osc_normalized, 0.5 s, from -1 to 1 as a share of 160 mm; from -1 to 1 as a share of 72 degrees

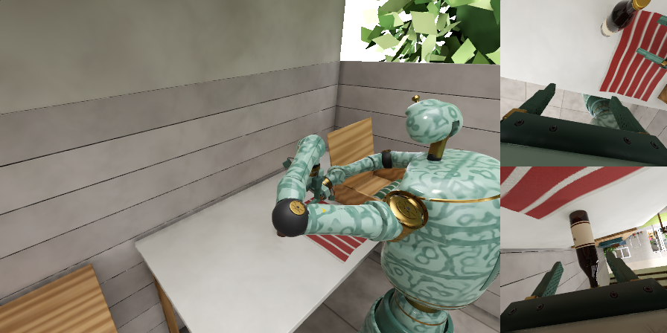R 516 103 141, 22 88 -42, -97 25 2, 80. L 359 270 294, 0 -1 -100, 1 -100 1, 100. Base. Camera -126 902 827, 71 -55 -44, -64 -77 -5

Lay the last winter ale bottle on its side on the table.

[0.031, 0.106, -0.078, 0.009, -0.005, -0.002, -0.45, 0.000, 0.000, 0.000, 0.000, 0.000, 0.000, -0.82, 0.000, 0.000, 0.000]
